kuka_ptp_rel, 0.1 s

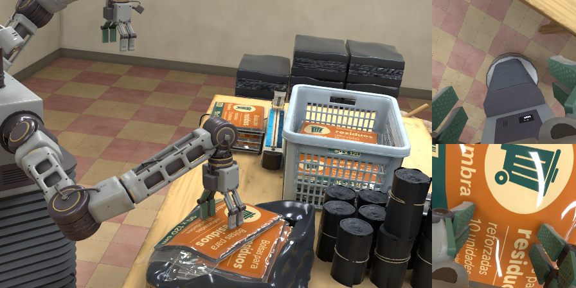R joints -47 76 75 94 73 -115 -25, 358 -735 938, 3 -13 -99, 18 -97 13, 85. L joints 138 13 -90 73 -46 111 -111, 428 -35 1224, 0 0 -100, 0 -100 0, 112. Torso joints 156. Camera -542 -1803 1713, 58 72 -38, 80 -60 8

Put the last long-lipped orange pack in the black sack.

R: PTP_REL {A1 -0.03, A2 -0.20, A3 -0.22, A4 0.15, A5 -0.05, A6 0.25, A7 0.03}
R: GRIP(84.7)
